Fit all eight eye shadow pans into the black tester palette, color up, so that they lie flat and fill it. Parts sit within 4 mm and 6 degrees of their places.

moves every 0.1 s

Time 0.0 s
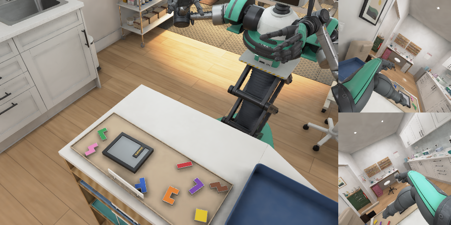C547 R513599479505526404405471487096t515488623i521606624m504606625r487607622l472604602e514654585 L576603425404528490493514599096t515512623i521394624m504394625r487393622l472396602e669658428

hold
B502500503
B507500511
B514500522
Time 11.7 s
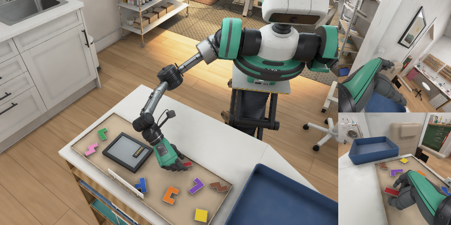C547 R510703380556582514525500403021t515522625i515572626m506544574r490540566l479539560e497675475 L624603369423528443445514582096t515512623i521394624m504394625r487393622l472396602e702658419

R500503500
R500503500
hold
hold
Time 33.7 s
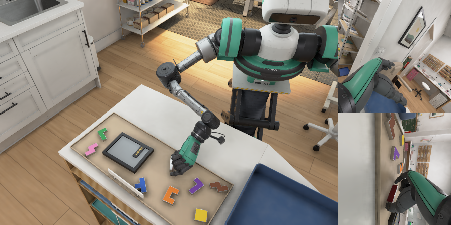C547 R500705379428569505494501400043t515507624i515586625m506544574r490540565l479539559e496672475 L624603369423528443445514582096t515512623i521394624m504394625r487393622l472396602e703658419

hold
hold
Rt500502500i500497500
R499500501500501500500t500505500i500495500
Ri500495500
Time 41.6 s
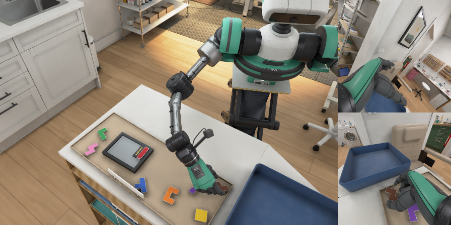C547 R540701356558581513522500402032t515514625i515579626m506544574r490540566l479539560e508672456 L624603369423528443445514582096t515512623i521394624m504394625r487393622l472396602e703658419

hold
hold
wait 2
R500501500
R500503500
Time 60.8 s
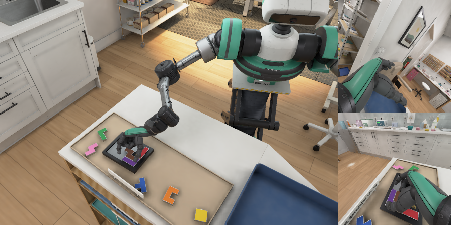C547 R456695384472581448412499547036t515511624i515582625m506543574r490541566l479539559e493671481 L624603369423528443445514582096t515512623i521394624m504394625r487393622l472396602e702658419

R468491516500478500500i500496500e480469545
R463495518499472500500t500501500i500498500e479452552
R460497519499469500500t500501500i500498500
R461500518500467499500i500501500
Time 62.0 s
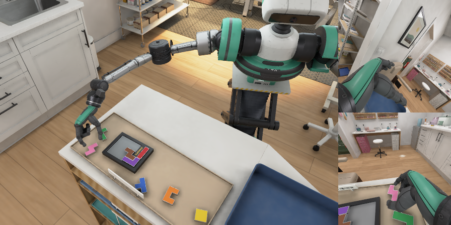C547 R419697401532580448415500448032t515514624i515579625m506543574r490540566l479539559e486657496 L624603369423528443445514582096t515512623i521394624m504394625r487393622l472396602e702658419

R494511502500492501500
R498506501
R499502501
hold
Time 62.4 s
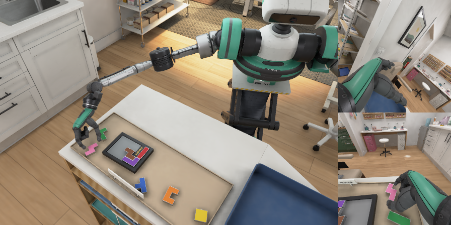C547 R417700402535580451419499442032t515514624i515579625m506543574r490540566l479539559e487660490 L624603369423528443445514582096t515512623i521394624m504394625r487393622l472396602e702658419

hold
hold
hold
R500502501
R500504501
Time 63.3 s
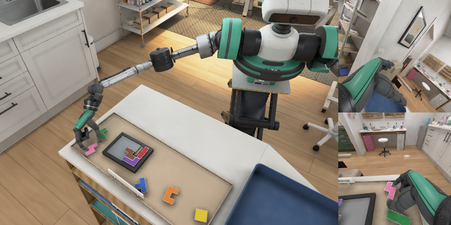C547 R417702402534580451418499442032t515514624i515579625m506543574r490540566l479539559e488661490 L624603369423528443445514582096t515512623i521394624m504394625r487393622l472396602e702658419

R500504500
R500504500
R500503500
R501503500
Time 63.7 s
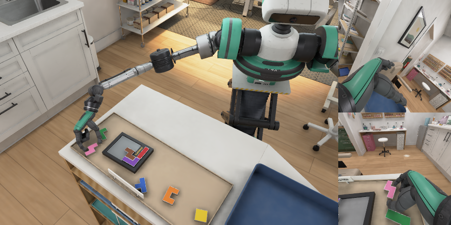C547 R417704402534580451418499442032t515514624i515579625m506543574r490540566l479539559e488662490 L624603369423528443445514582096t515512623i521394624m504394625r487393622l472396602e702658419

R501503500
R500500500
hold
hold
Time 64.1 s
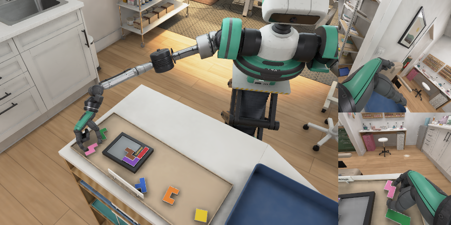C547 R417705402534580451418499442031t515515624i515579625m506543574r490540566l479539559e488662490 L624603369423528443445514582096t515512623i521394624m504394625r487393622l472396602e702658419

hold
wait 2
R500499500t500502500i500498500
R500498500t500505500i500495500
hold
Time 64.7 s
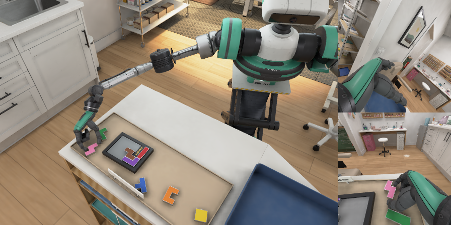C547 R417704402534580451418499442027t515518624i515576625m506543574r490540566l479539559e488662490 L624603369423528443445514582096t515512623i521394624m504394625r487393622l472396602e702658419

Rt500504500i500495500
Rt500503500i500495500
Rt500503500i500495500
Rt500503500i500495500
Rt500502500i500497500
Rt500505499i500495499m500500497r500500497l500500498
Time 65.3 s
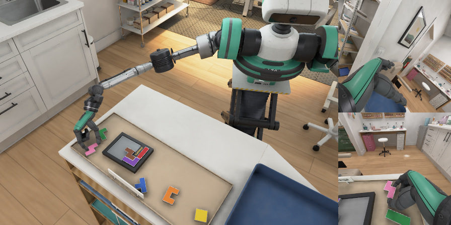C547 R417704402534580450418499442022t515520624i515571626m506543574r490540566l479539559e488662490 L624603369423528443445514582096t515512623i521394624m504394625r487393622l472396602e702658419

hold
Rt500507499i501494499m500500497r500500497l500500497
Rm500500497r500500497
R501498500m500500497l500500498
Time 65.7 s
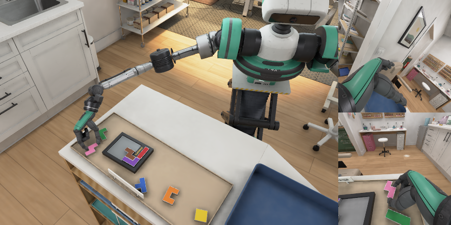C547 R417704402534580451418499442021t515521624i515571625m506543571r491540563l479539557e488662490 L624603369423528443445514582096t515512623i521394624m504394625r487393622l472396602e702658419

R505491499500498500500m500500497r499501497l500501498
R512483498500496500500
R525478495500492500500
R537477493500487500500
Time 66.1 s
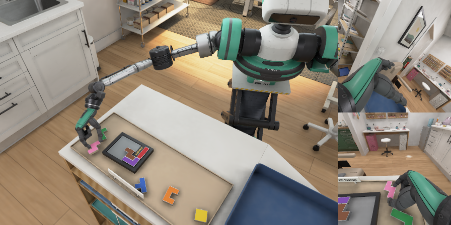C547 R422699401537580453422499438021t515521624i515571626m506543567r490541560l478540554e487660495 L624603369423528443445514582096t515512623i521394624m504394625r487393622l472396602e702658419

R544481491500483500500
R546488490500482500500
R541496491500484500500m500501499l501500499
R534502493500487499500
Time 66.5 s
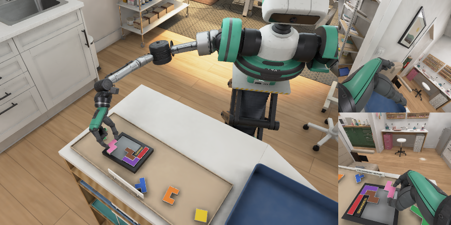C547 R441693397546580463439499421021t515521624i515571626m506544567r490541559l478540554e486657500 L624603369423528443445514582096t515512623i521394624m504394625r487393622l472396602e702658419

R523506495499491499500
R513508497499495499500
R506507499500498500500
R502504500500499500500
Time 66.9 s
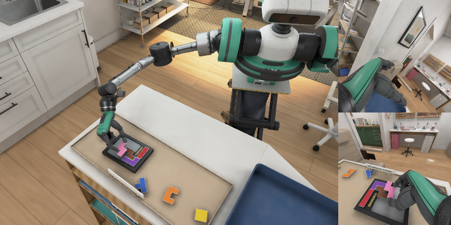C547 R448696396550580467446499416022t515521624i515571626m506544566r490541559l479540554e487659500 L624603369423528443445514582096t515512623i521394624m504394625r487393622l472396602e702658419

hold
hold
R500500500
hold
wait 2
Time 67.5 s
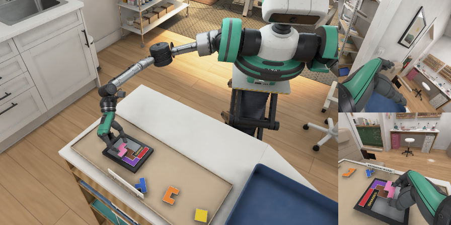C547 R448697396550580467446499416022t515521624i515571626m506544566r490541559l479540554e487660500 L624603369423528443445514582096t515512623i521394624m504394625r487393622l472396602e702658419

R500501500500501499500
R499503500500502497500
R499505500500502497500
R500505500e500500500
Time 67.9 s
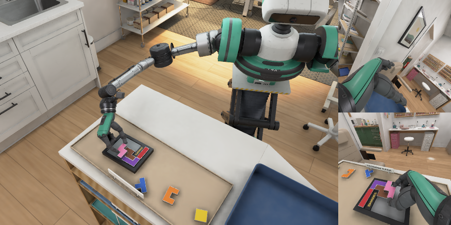C547 R448698396552578466444501417022t515521624i515571626m506544566r490541559l479540554e487661499 L624603369423528443445514582096t515512623i521394624m504394625r487393622l472396602e702658419

R500505501e499499500
R500504501t502506500e500501499
R500504500e501502499
R500503500e500501499
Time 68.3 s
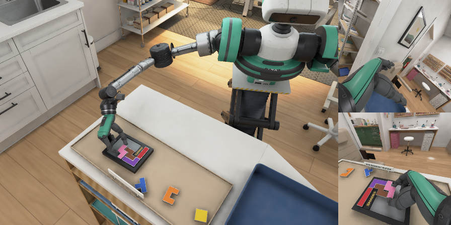C547 R448700396552578466444501417022t516521625i515571626m506544566r490541559l479540554e487661499 L624603369423528443445514582096t515512623i521394624m504394625r487393622l472396602e702658419

hold
hold
hold
R500500500
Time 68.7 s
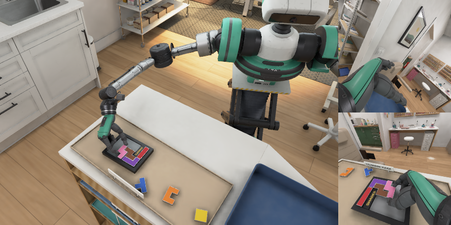C547 R448701396552578466444501417022t516521625i515571626m506544566r490541559l479540554e487661499 L624603369423528443445514582096t515512623i521394624m504394625r487393622l472396602e702658419

Rt500505499i500495499
Rt500502500i500498500
R500501500t500499500i500501500
Rt500499500i500502500
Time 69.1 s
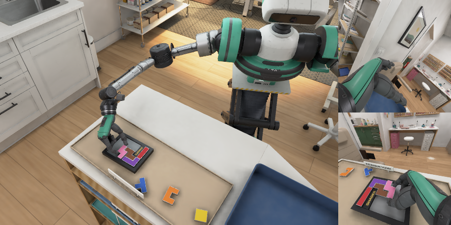C547 R448701396552578466444501417024t516519625i515572626m506544566r490541559l479540554e487661499 L624603369423528443445514582096t515512623i521394624m504394625r487393622l472396602e702658419

Rt500498500i500502500
Rt500498500i500503500
Rt500496500i500504500m500500501r500500501l500500501
Rt500498500m500499504r500500502l500499502
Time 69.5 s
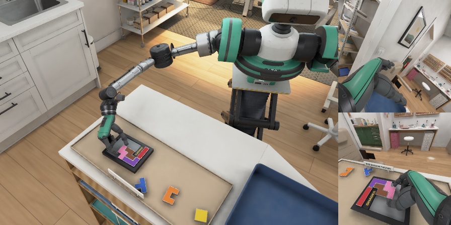C547 R448701396552578466444501417029t516516625i515576626m506544567r490541560l478540554e487661499 L624603369423528443445514582096t515512623i521394624m504394625r487393622l472396602e702658419

Rm500500505r500500503l501498503
R500499500i500502500m500500505r500501503l501498503
R500495500t500498500i500503500m500500504r500500503
R500491501l500500502
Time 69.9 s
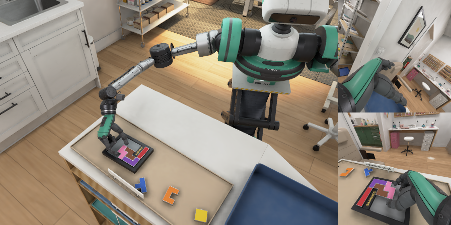C547 R448700396552578466444501417030t516516625i515578626m506544573r490541563l479538557e487661499 L624603369423528443445514582096t515512623i521394624m504394625r487393622l472396602e702658419

R496486506500501500500i500501500r500500502
R490484512500504500500r500500502
R484486519500507500500l500501501e497486517
R480491524500510500500r500499501e500496520
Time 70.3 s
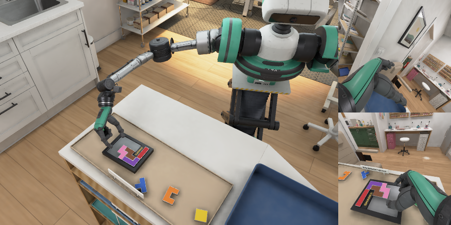C547 R443694401549578462438501421032t515514625i515579626m506544574r490541566l478539559e486656504 L624603369423528443445514582096t515512623i521394624m504394625r487393622l472396602e702658419

R476495527501512501500e504508520
R471499532501514501500
R468503536501516501500
R471509534501515502500
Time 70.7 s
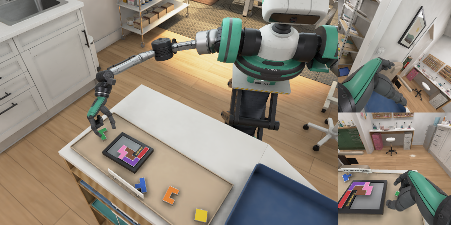C547 R430694414539580454423501436032t515514625i515579626m506544574r490540566l478539559e488661512 L624603369423528443445514582096t515512623i521394624m504394625r487393622l472396602e703658419

R477512527500512502500
R486514517500508501500
R492512508
R497508503
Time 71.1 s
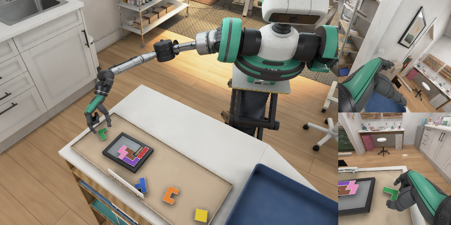C547 R424700421534580450417500444032t515514625i515579626m506544574r490540566l478539559e490665516 L624603369423528443445514582096t515512623i521394624m504394625r487393622l472396602e702658419

hold
R500501500
hold
R500500500500501500500
hold
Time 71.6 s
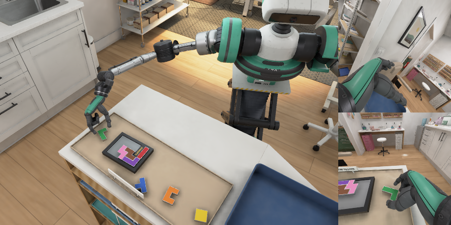C547 R424700421533580450417500444032t515514625i515579626m506544574r490540566l478539559e490665516 L624603369423528443445514582096t515512623i521394624m504394625r487393622l472396602e702658419

hold
hold
R500501500
R500502500
R500503500
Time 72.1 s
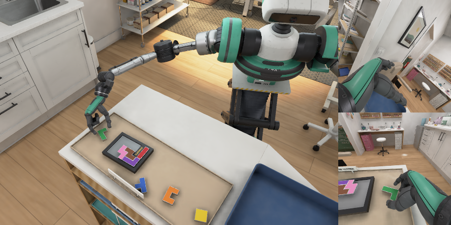C547 R424701421533580450417500444032t515514625i515579626m506544574r490540566l478539559e490665516 L624603369423528443445514582096t515512623i521394624m504394625r487393622l472396602e702658419

R500504501500501500500
R500505501
R500505500
R500504500
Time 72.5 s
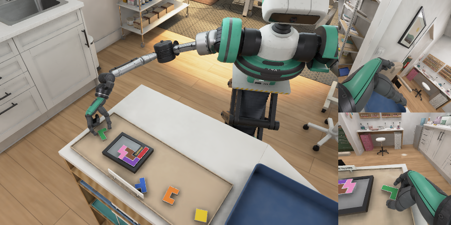C547 R424703421533580450417500445032t515514625i515579626m506544574r490540566l478539559e491666516 L624603369423528443445514582096t515512623i521394624m504394625r487393622l472396602e702658419

R500504500
R500504500
R500503500
R500503501
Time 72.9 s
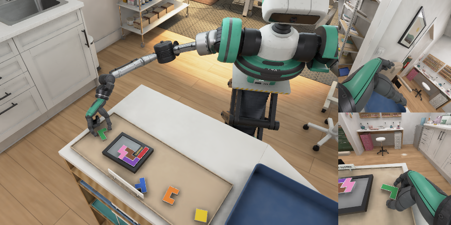C547 R424705421533580450417500445032t516514625i515579626m506544574r490540566l478539559e491667516 L624603369423528443445514582096t515512623i521394624m504394625r487393622l472396602e702658419

R500503501
R500499500t499500499
Rt498500499
hold
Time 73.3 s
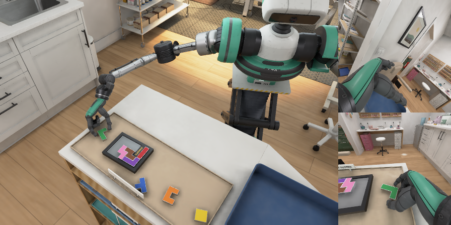C547 R424704421533580450417500445032t515515624i515579626m506544574r490540566l478539559e491667516 L624603369423528443445514582096t515512623i521394624m504394625r487393622l472396602e702658419

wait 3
Rt500502501i500498500
R500499500t500505501i500495500
Rt500505500i500495500
Rt500505500i500494500
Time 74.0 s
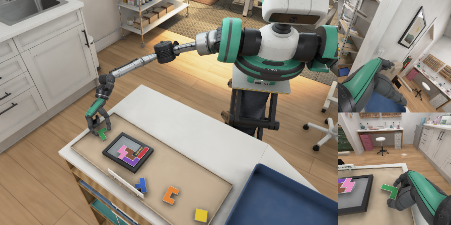C547 R424704421533580450417500445026t515518625i515575626m506544574r490540566l478539559e491667516 L624603369423528443445514582096t515512623i521394624m504394625r487393622l472396602e702658419

Rt500505500i500494500
Ri500494500
Rt500502499i500497499
Rt501506498i501494498m500500498r500500498l501500498
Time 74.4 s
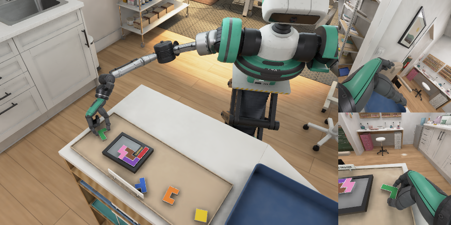C547 R424704421533580450417500445022t515520625i515572626m506544574r490540566l478539559e491667516 L624603369423528443445514582096t515512623i521394624m504394625r487393622l472396602e702658419

Rm500500497r500500497
Rt500507499i500494499m500500497r500500497l501500497
Rm500500497r500500497
Rm500500497r500500497l500500498
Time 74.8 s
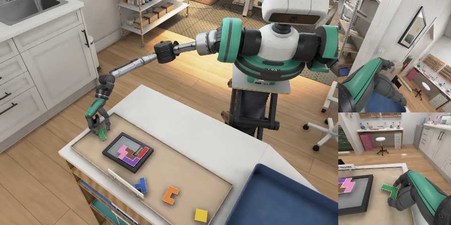C547 R424704421533580450417500445021t515521624i515571625m507544570r490540563l479539556e491667516 L624603369423528443445514582096t515512623i521394624m504394625r487393622l472396602e702658419

R501498500m500500497l500501498
R503490496500498500500
R506483489500496500500i501493499m500500498r500501498l500501498
R512478477500490500500
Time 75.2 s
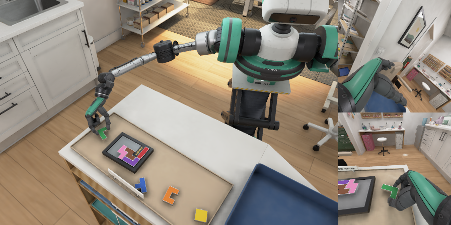C547 R425701419534580451418500443021t515521624i515571625m507544567r490540560l479540554e490665515 L624603369423528443445514582096t515512623i521394624m504394625r487393622l472396602e702658419

R518479468500485500500
R517484468500485500500
R514490474500488500500
R512494478500489500500
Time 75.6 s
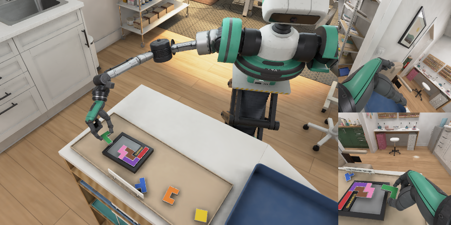C547 R432694407543580459431500428021t515521624i515571625m507544566r490541559l479541553e487658505 L624603369423528443444514582096t515512623i521394624m504394625r487393622l472396602e702658419

R512497477500488500500
R513501475500488500500
R512504478500491500500
R508506485500494501500
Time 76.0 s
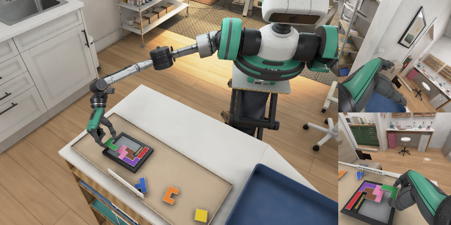C547 R438695398549580466443501418021t515521624i515571625m507544566r490541559l479541553e488661492 L624603369423528443444514582096t515512623i521394624m504394625r487393622l472396602e702658419

R504505493
R501503498
R500502500
hold
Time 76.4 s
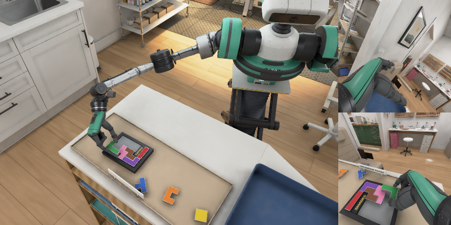C547 R439697396550581468445500416021t515521624i515571625m507544566r490541559l479541553e488662489 L624603369423528443445514582096t515512623i521394624m504394625r487393622l472396602e702658419

R500500500
hold
hold
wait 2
R500501500499499498500
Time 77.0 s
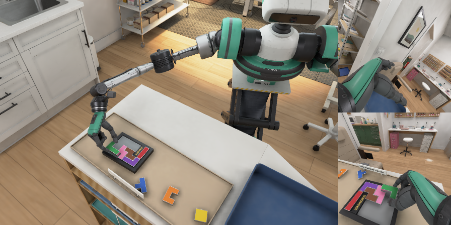C547 R439697396550581468445500416021t515521624i515571625m507544566r490541559l479541553e488662490 L624603369423528443445514582096t515512623i521394624m504394625r487393622l472396602e702658419

R499504500498499497500
R500505500498499497500
R500503500
R500502500
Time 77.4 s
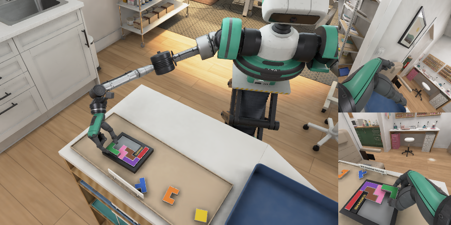C547 R438699396553578466446500416021t515521624i515571625m507544566r490541559l479541553e489663487 L624603369423528443445514582096t515512623i521394624m504394625r487393622l472396602e702658419

hold
R501501500
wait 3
R500500501t500504500i501496500
R500501501t500501500i500499500
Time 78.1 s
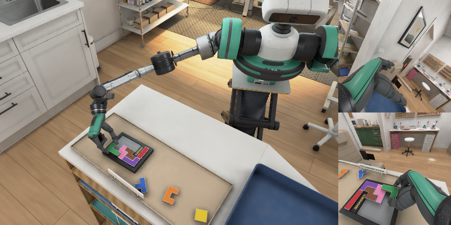C547 R439699396553578467446500416022t515521624i515571625m507544566r490541559l479541553e489663487 L624603369423528443445514582096t515512623i521394624m504394625r487393622l472396602e702658419

Rt500499500i500501500
R500500500t500498500i500501500
Rt500498500i500502500
R500499500t500497500i500503500
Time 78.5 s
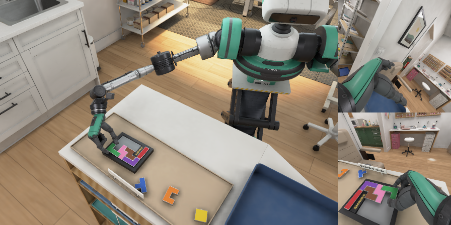C547 R439700396553578466446500416024t514519625i515573626m507544566r490541559l479541553e489664487 L624603369423528443445514582096t515512623i521394624m504394625r487393622l472396602e702658419

R500498500i500504500m500500502r500500502l500500502
R500496500m500500505l501498503
R500494500m500500506l501498503
R500493500m500500505r500500502l501499503
